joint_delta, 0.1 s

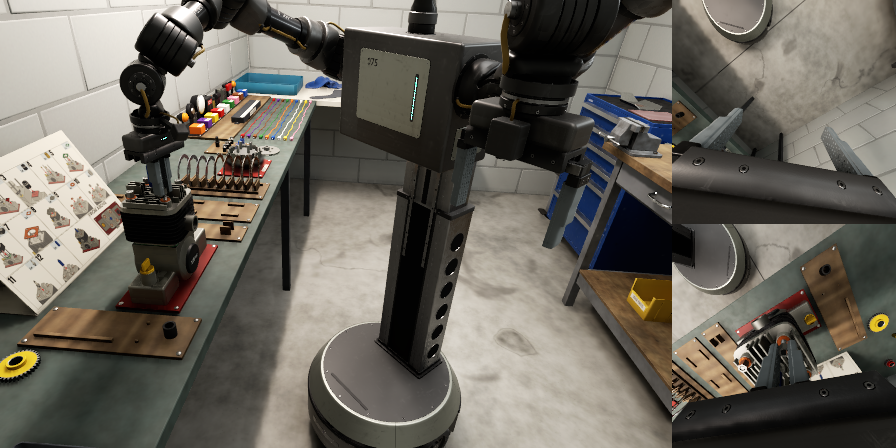R joints 115 3 -133 69 -59 38 -143, 635 -131 1075, 0 0 -100, 87 49 0, 12. L joints -20 135 20 103 -72 39 126, 439 486 1226, 0 0 -100, 0 100 0, 110. Torso joints 795. Base. Camera 866 689 1442, -57 -66 -49, -77 63 5

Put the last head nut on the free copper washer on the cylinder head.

R494502501504504491503488 B500500500
